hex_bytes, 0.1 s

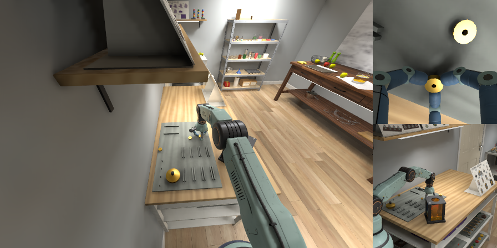R 105 694 640, 0 100 0, -7 0 100, 22, tips 0 -20 132, 16 9 132, -16 9 132. Base. Head -5 41. Camera 712, 0 66 75, 100 0 0

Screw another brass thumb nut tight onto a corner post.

7D57EC6F08008007AAF56800800800800800800800800800800800800800800
